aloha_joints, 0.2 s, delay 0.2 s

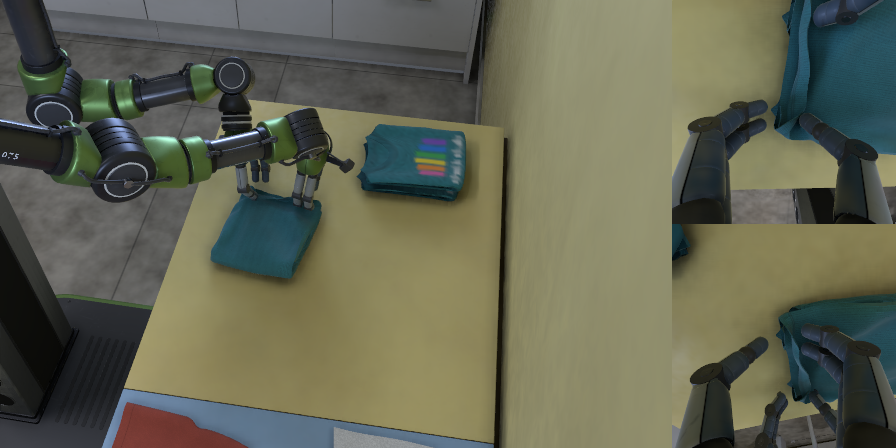R joints -39 44 36 31 -56 127, 553 229 796, -7 -5 -100, -15 -99 6, 36, tips 0 -26 144, 12 27 146, -12 27 146. L joints 17 -9 108 45 -100 75, 439 233 796, 21 -5 -98, -4 -100 4, 35, tips 0 26 144, 12 -26 146, -12 -27 146. Torso joints 628. Base. Camera 777 -811 1994, -10 63 -77, 99 16 0
[0.290, -0.149, 1.885, 0.779, -1.749, 1.309, 0.28, 0.000, 0.026, 0.144, 0.012, -0.026, 0.146, -0.012, -0.027, 0.146, -0.687, 0.762, 0.624, 0.545, -0.985, 2.221, 0.28, 0.000, -0.026, 0.144, 0.012, 0.027, 0.146, -0.012, 0.027, 0.146, 0.628, 0.000, 0.000, 0.000]

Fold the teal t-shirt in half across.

[0.296, -0.111, 1.847, 0.808, -1.831, 1.307, 0.30, 0.000, 0.028, 0.145, 0.012, -0.027, 0.147, -0.012, -0.028, 0.147, -0.675, 0.841, 0.482, 0.554, -0.992, 2.175, 0.30, 0.000, -0.028, 0.145, 0.012, 0.027, 0.147, -0.012, 0.028, 0.147, 0.628, 0.000, 0.000, 0.000]
